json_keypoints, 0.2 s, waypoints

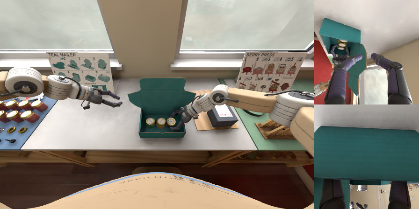R 400 -85 836, -1 59 -81, -100 -1 0, 51, tips 0 -34 146, 0 34 146. L 451 204 983, 36 -61 -71, 86 51 0, 21, tips 0 19 146, 0 -18 147. Base. Head 0 52. Camera 95 1 1402, 62 0 -79, 0 -100 0
{"right": {"points": [401.1, -155.7, 932.6, 435.4, -84.6, 835.5, 364.9, -85.5, 835.6], "thumb": [0.0, -33.7, 145.7], "index": [0.0, 33.5, 146.1]}, "left": {"points": [408.7, 276.9, 1068.1, 468.9, 213.9, 983.2, 433.9, 193.3, 983.3], "thumb": [0.0, 18.9, 145.7], "index": [0.0, -18.3, 146.6]}, "base": [0.0, 0.0, 0.000], "head": [0.001, 0.901]}

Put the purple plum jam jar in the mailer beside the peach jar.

{"right": {"points": [400.4, -155.9, 931.0, 446.4, -85.2, 833.8, 353.5, -85.6, 833.9], "thumb": [0.0, -44.7, 145.7], "index": [0.0, 45.4, 146.2]}, "left": {"points": [408.3, 275.7, 1068.6, 468.9, 213.8, 983.1, 434.1, 192.7, 983.4], "thumb": [0.0, 18.2, 145.0], "index": [0.0, -18.6, 146.7]}, "head": [0.004, 0.899]}
